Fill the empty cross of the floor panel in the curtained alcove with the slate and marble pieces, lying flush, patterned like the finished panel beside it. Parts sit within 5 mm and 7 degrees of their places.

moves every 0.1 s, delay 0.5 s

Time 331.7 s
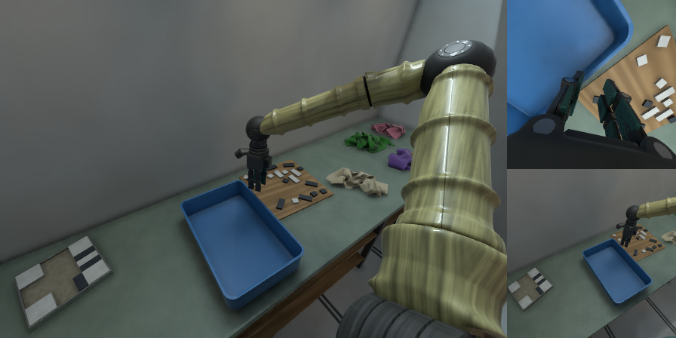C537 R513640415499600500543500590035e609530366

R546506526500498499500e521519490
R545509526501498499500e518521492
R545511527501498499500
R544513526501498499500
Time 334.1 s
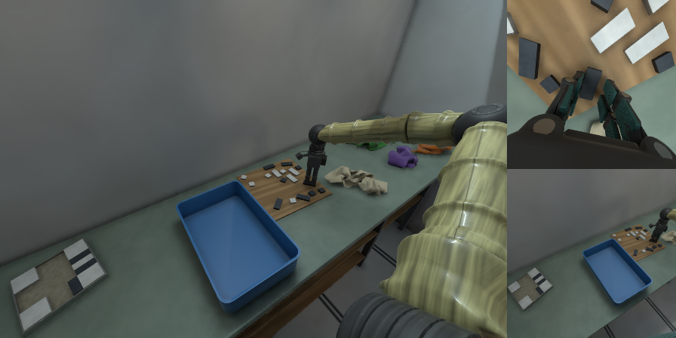C537 R569667447500600500532499595035e627556354

hold
R500504499
R499507498
R499508499
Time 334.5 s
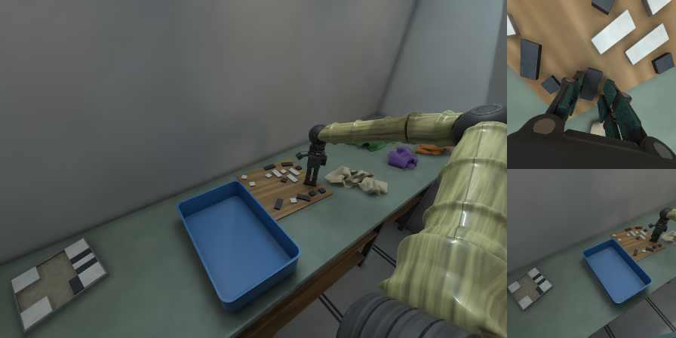C537 R570667448500600501532499595035e628556355

R500507499
R501505499
R501504499
hold
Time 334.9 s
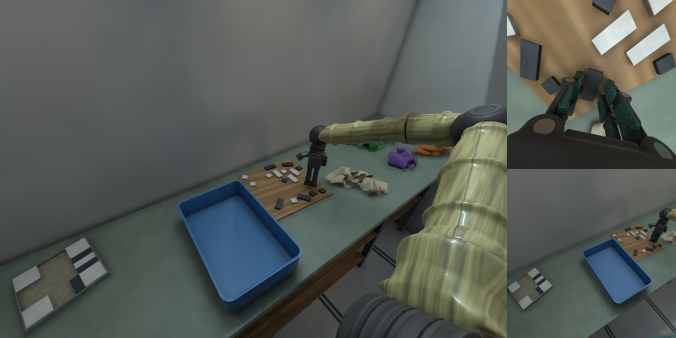C537 R571668448500600500532499595035e629556356

hold
hold
R500500499500499500485
R499500499
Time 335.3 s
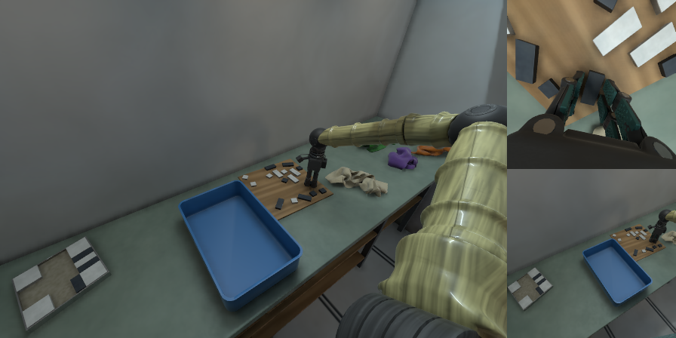C537 R572670449500600500532500595035e629557357

R499500499500500500500
R499500499
hold
R499500499500500500494
hold
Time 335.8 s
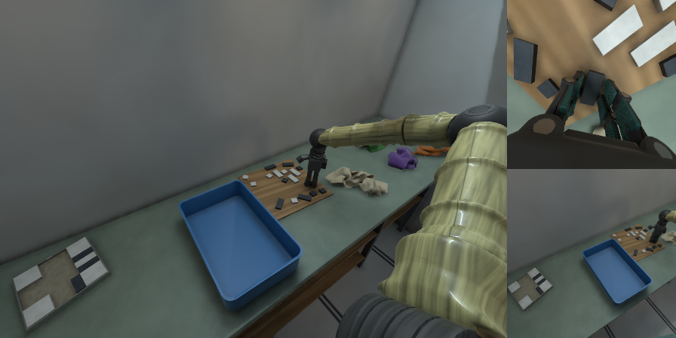C537 R572671449500600500531500595028e629557358

hold
R499494499
R499486498
R496476496500501500500
R491469493e508500493
R479464487500502500500e506497494
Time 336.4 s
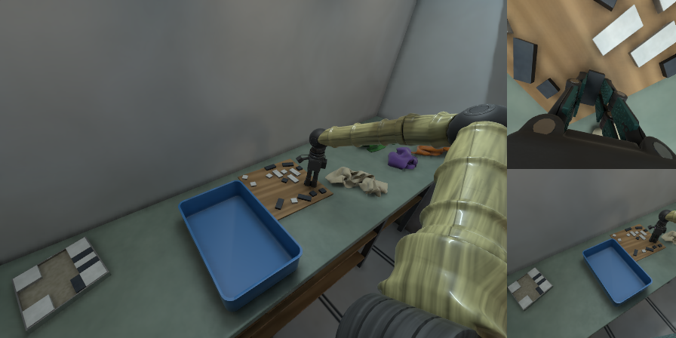C537 R571671449500600500532500595025e628557358

R469464481e502492496
R460468476499502499500e496488500
R455474472499502499500
R452480471499502500500
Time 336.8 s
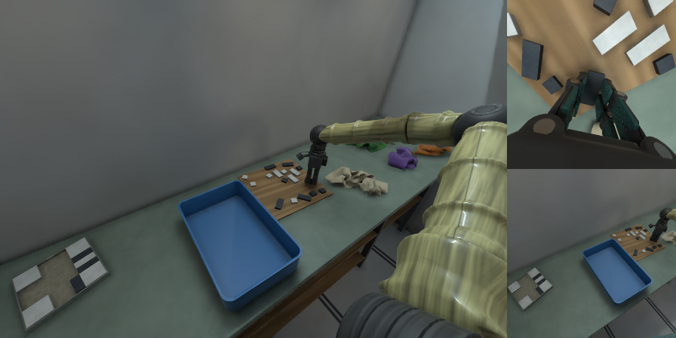C537 R570663448500600500532500595025e631556354

R451484470500502501500e489488506
R451488470500502500500e487490508
R452491471499502500500e484488509
R452494472499502501500e481487510
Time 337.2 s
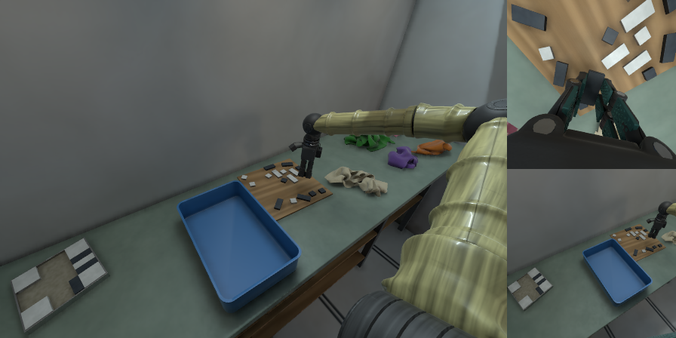C537 R558651440500600501535499594025e629551352

R453496472499502501500e480487510
R454497473500503501500e477487511
R455499474e474487511
R456501474499502502500e470486512
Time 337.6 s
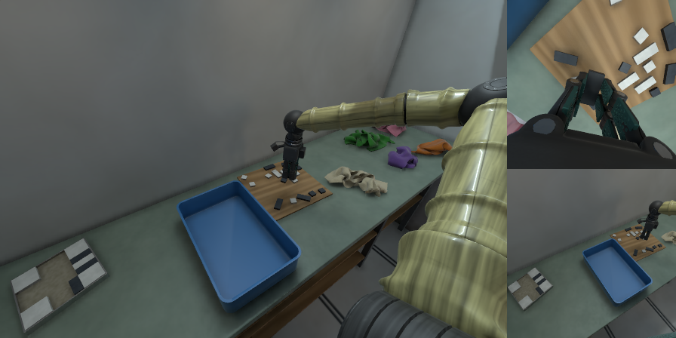C537 R538644428501600501538499593025e622542355

R457502475499502502500e467485512
R455501474499503501500e463484512
R451500470e459484512
R450498469500502501500e458485511
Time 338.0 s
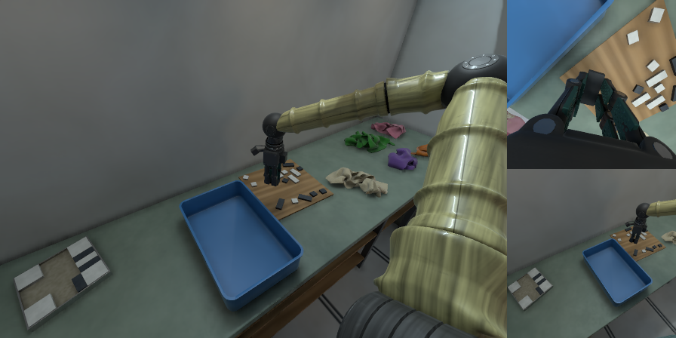C537 R518640416502600501541498591025e612530365

R450499470500502501500e457486509
R452500471500502501500e455487508
R454501472499502501500e453489507
R452500472499503501500e453490506
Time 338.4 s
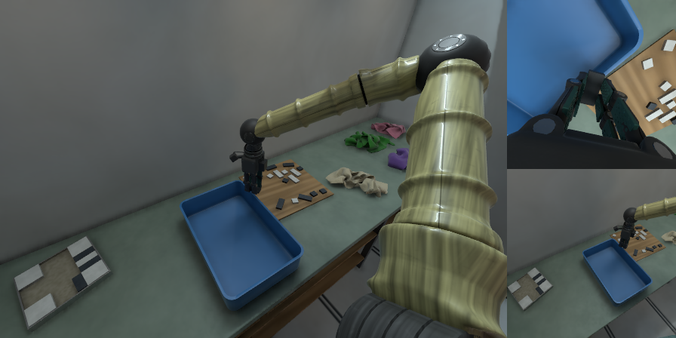C537 R498640404501600500545500590025e593522369

R451499471e452491504
R451499470500502500500e450491502
R452500471500502501500e451493501
R452500472500502501500e451494499
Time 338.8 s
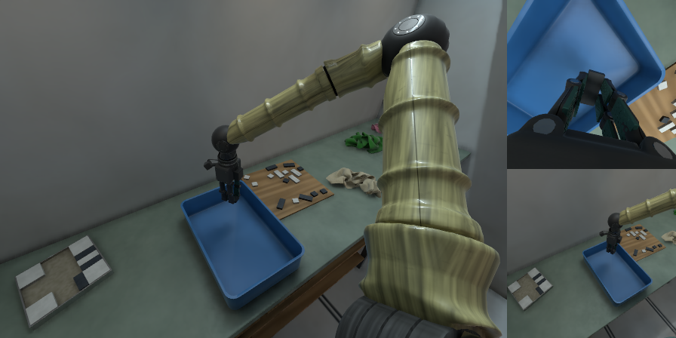C537 R478640392501600501547499588025e574516373

R452500472500502501500e451495497
R452499471500502501500e451496495
R452499471500502500500e451497494
R452499471500503500500e451499492
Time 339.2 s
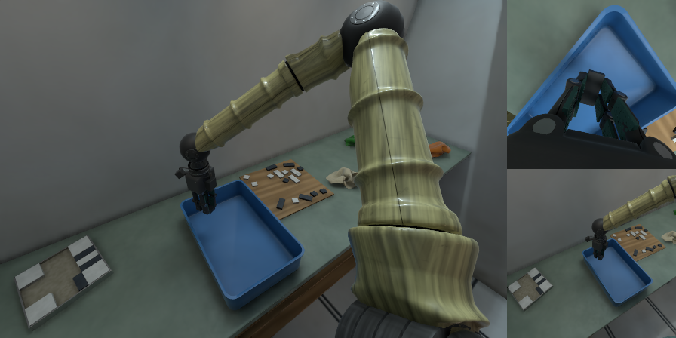C537 R458640380501600500550499586025e552512374

R453500471
R453501471499502501500
R453501471499502501500e455504488
R453502472500502501500e455507488
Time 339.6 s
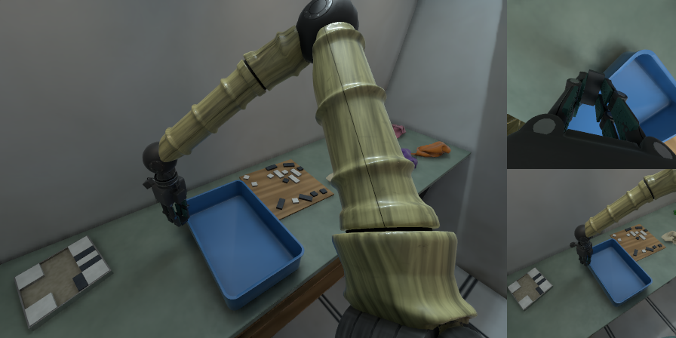C537 R440640369500600500553499585025e536510373

R453504472500502501500e455508486
R453505472500503501500e455509484
R453506471e455511483
R453508472500502501500e456513482
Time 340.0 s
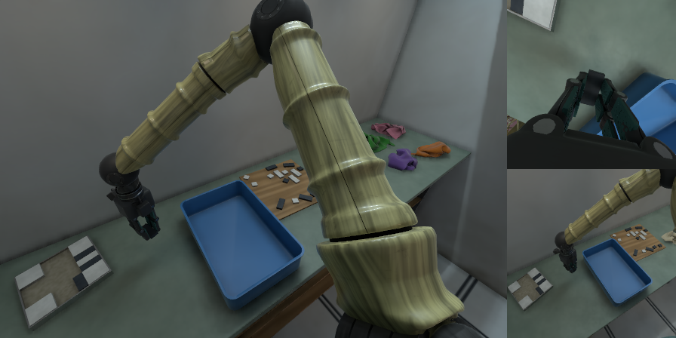C537 R419641356501600500556499583025e514510368

R454511472500502501500e455516481
R455515473500502501500e457519481
R456518474500502501500e459521481
R461524476500502501500e461523481
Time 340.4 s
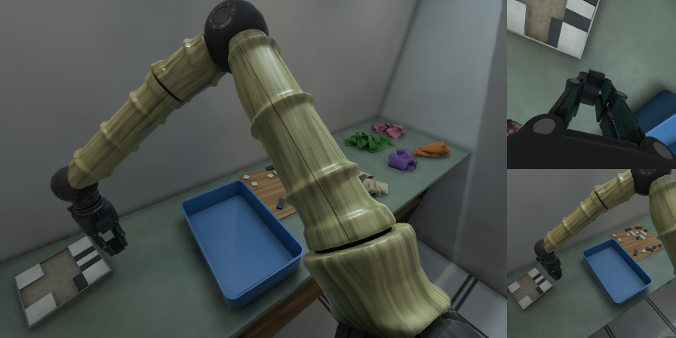C537 R396643343501600500559500581025e489515360

R467528480500502501500e465525483
R476529487501502501500e473524488
R486527493
R494521497500501501500
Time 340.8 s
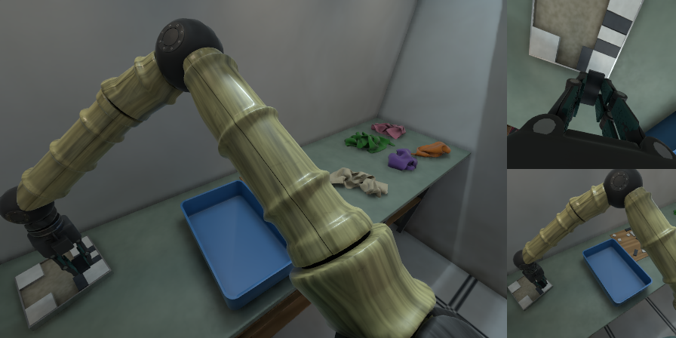C537 R378647332501600500561500579025e475520354

R498515499
R500509500
R500505500
hold
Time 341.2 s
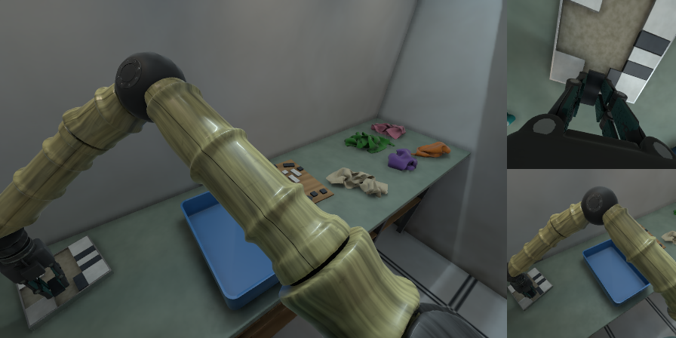C537 R363660323501600500564499577025e458533346

hold
hold
hold
hold
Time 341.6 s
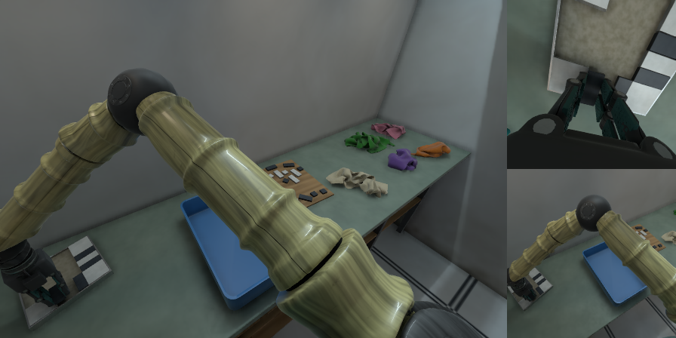C537 R362666322500600500564500577025e456536345

R501499501
hold
hold
R500500500
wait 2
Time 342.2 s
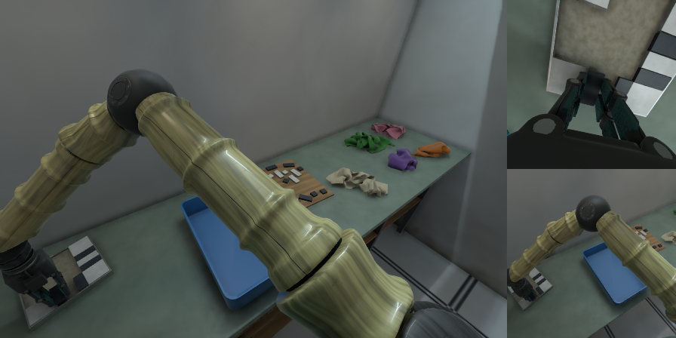C537 R362666322500600500564500577025e456536345

R500501500500501500500
R500503500
R500504500
R500503499
R499501498
R499500498
R500501498
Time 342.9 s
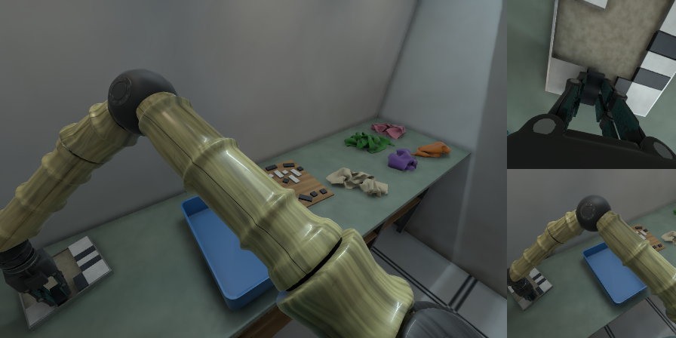C537 R362667322500600500565500576025e455536345

hold
hold
hold
R500500500500500500510
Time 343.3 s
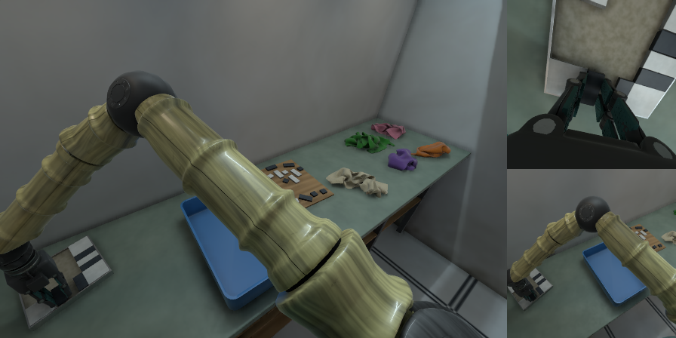C537 R362668322500600500565500576025e455537345

hold
R500499500
R500497500
R500493500
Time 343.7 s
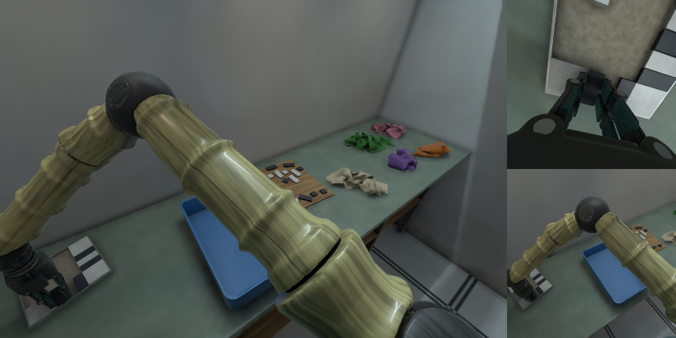C537 R362668322500600500565500576025e455537345

R501489500e504495502
R504482503e509490504
R509475506500501500500e514483505
R517469511e522476509
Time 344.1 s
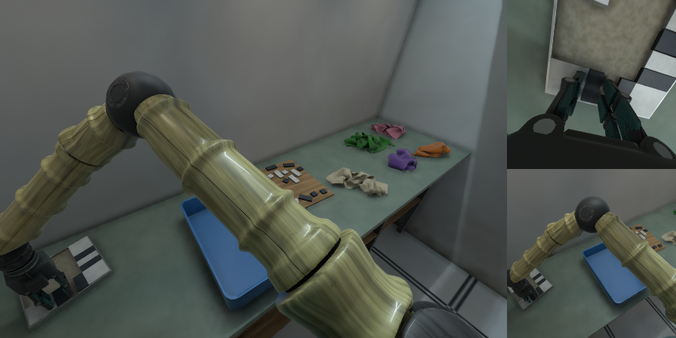C537 R362668322500600500565500576035e455537345

R528467518500502500500e531472514
R536471524e537473517
R541476528500501499500e540476519
R543481529500501499500e541479519
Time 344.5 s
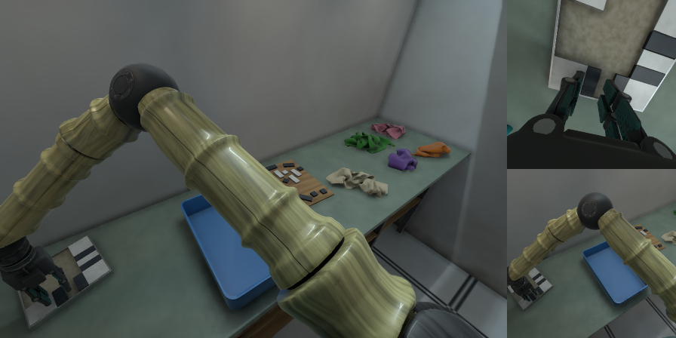C537 R364660323500600500565500576035e459531346

R544486530500502499500e542482519
R545490530e543486518
R545491530500502499500e543487517
R545493531e543489516
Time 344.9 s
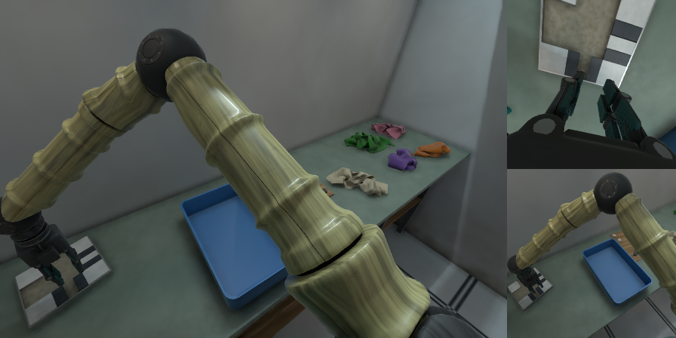C537 R378648333499600500567500575035e474520353

R544495531500502500500e543491515
R545497530e544493514
R546497530500501499500e544494512
R546498531500502499500e544496511
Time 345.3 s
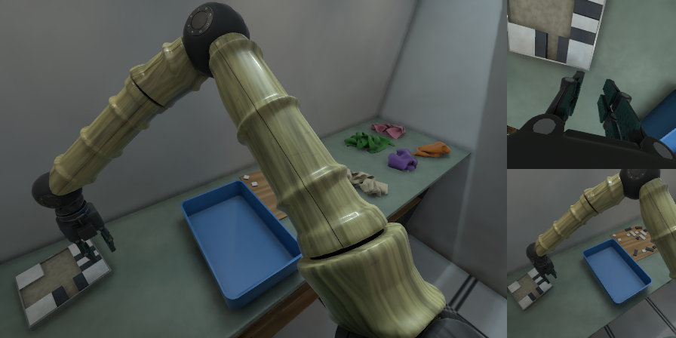C537 R397642345500600500569500573035e493513361

R545498530e544498510
R545499531500502499500e544499509
R545500530e544501508
R545500530500501499500e544501507
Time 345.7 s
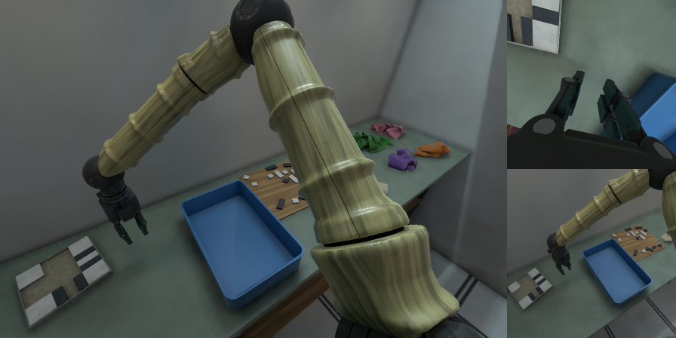C537 R417641359499600500570500571035e512509367

R545500530500502499500e545502505
R545500531e545503504
R545499531501502500500e545505502
R545500530e544506501
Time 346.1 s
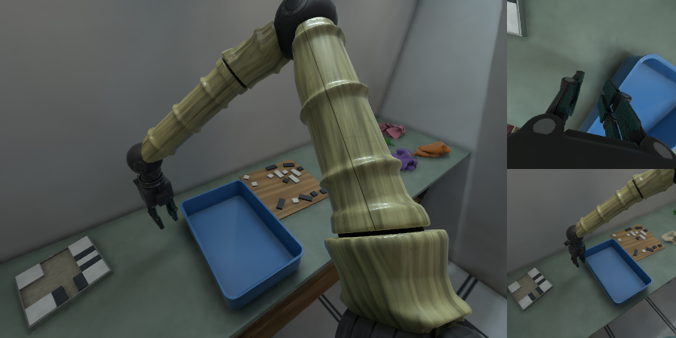C537 R437640372500600500572501569035e533509371

R545500530500501499500e543507499
R545499530500502499500e542508498
R545500530e542509497
R545500530501502499500e541509496
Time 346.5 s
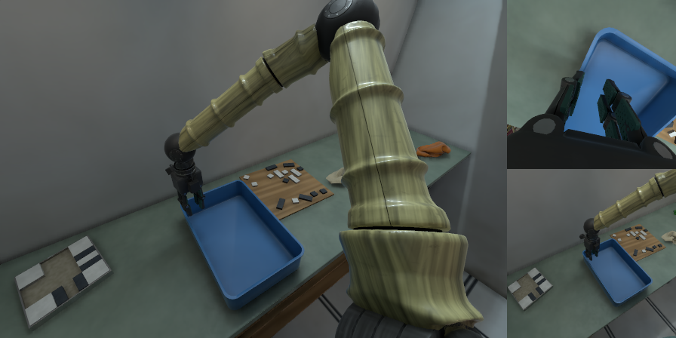C537 R454640384500600500573501568035e548510373

R545500530e540511495
R545499531500502500500e539511494
R545500530e537512493
R545500530500501499500e534513493
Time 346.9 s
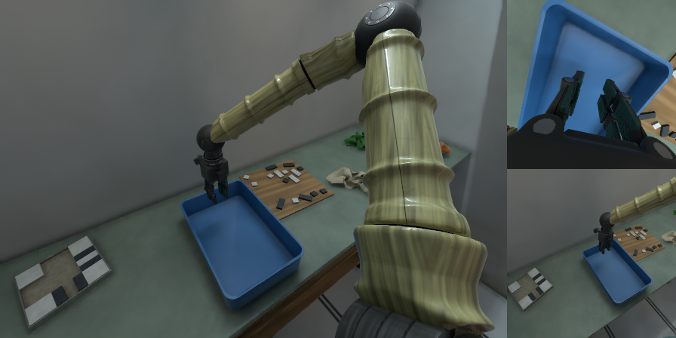C537 R476640399499600500575501566035e573514373

R544502530501502499500e532514493
R544502531501502499500e531514493
R545503530e528515493
R545505530500502499500e526516493
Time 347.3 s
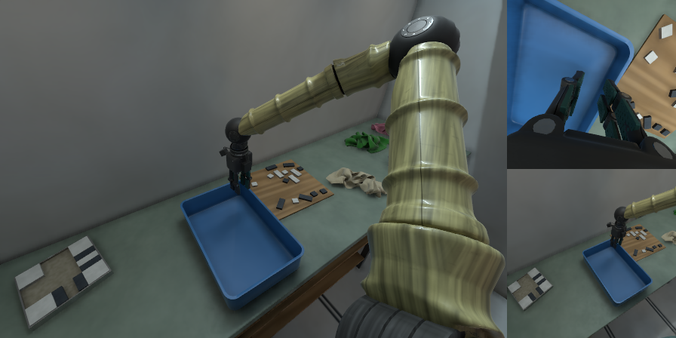C537 R496640412499600499577501564035e590520370

R544506530e523516494
R544508530501502499500e521516495
R544510529e518516496
R543513529501501499500e515517497
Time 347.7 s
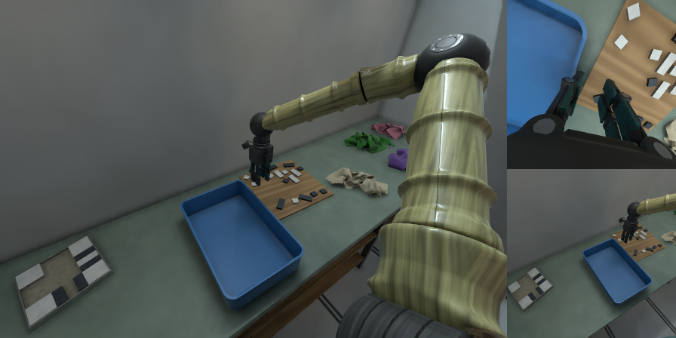C537 R516642426500600500578501563035e605527367

R542516529501502500500e512517499
R539522526e508518502
R534527523500501499500e503518505
R526529518500501499500
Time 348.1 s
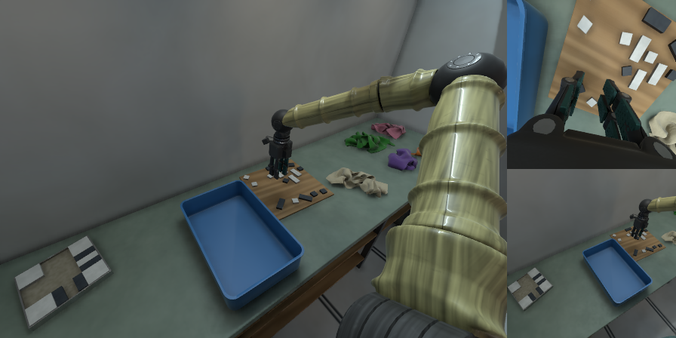C537 R535645439500600500580500560035e614535365

R517528512501502499500
R509524506
R502517502
R499510500
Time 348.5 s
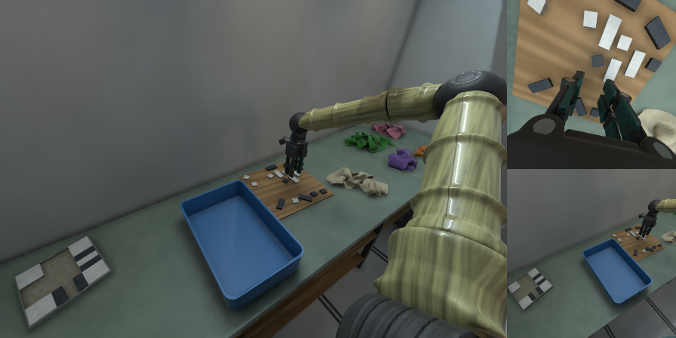C537 R551653449499600499581501559035e618541364

R498504498
R498501498
hold
hold
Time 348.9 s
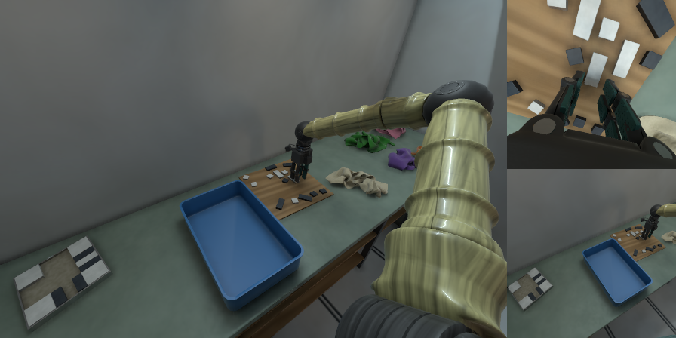C537 R557665453500600499582500557035e615546367

R498499498
hold
hold
hold
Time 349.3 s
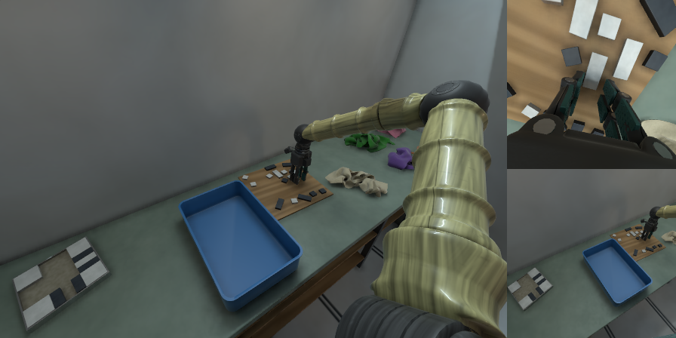C537 R556668453500600500582500557035e613547367

R500501499
hold
hold
hold
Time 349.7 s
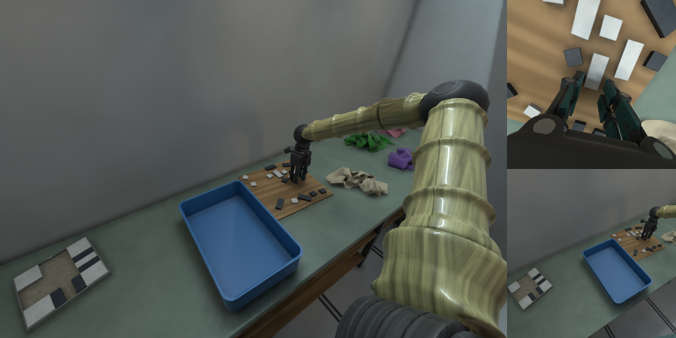C537 R556667453500600500582500557035e613546367

R501504500
R501506500
R500506500500501500500
R498504499
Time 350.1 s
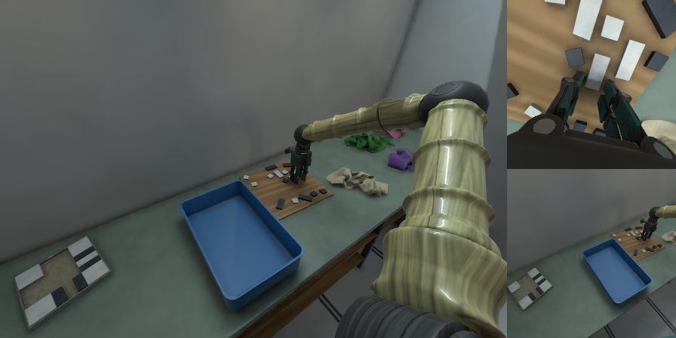C537 R557667454501600500582500557035e615547368

R498503498e502505500
Re502505500
R499500499
hold
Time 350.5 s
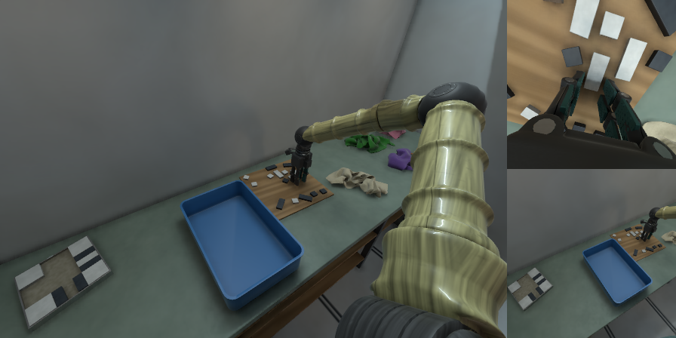C537 R558670454500600500582500557035e614548369

R499499499500500500485
R499499499
hold
hold
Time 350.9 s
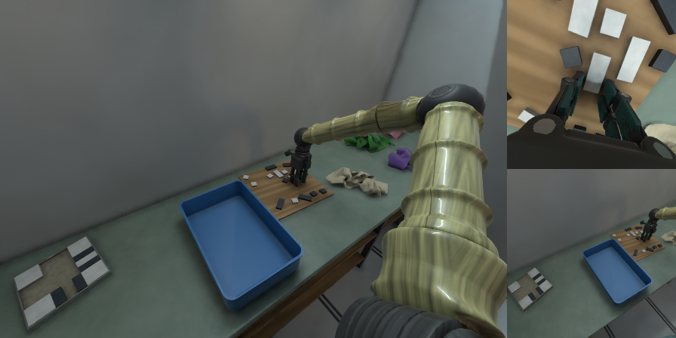C537 R557671453500600500582500557035e614549368

hold
R500500499500500500494
hold
hold
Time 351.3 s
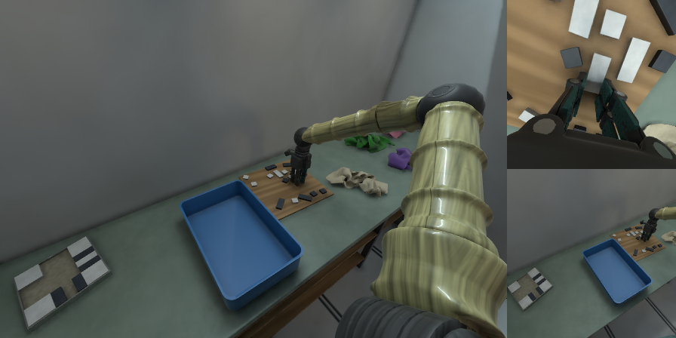C537 R557671453500600500582500557025e614549369

R500494500
R499486500
R497476497500499500500
R492467493
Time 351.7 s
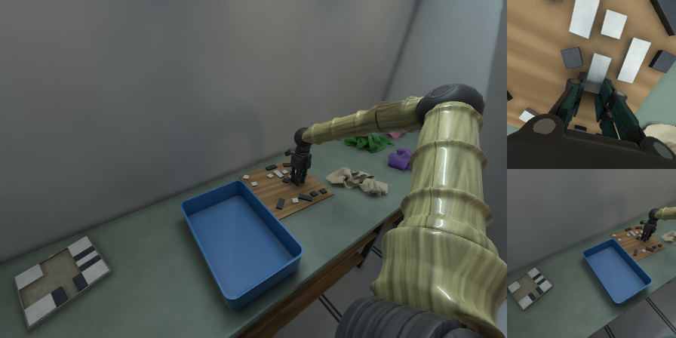C537 R557671453500600500582500557025e615549369

R481462486500499500500e506485491
R469461479500498500500e503483492
R461466473e497481495
R456473469500498499500e491482499
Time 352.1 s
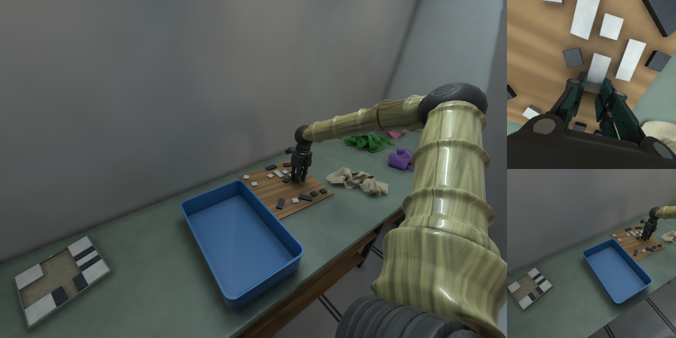C537 R557667453500600500582500557025e615548368

R453480468499498500500e488484501
R452483467499498500500e486485503
R452487467499498500500e484486504
R453491467500498500500e482487505
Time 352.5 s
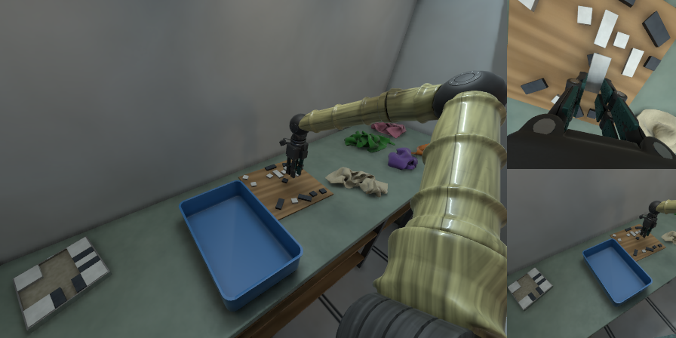C537 R544651444500600500581500559025e615539362

R453494468500498501500e479488506
R455495469e476487507
R457497470499498501500e473487507
R457499470e470487507
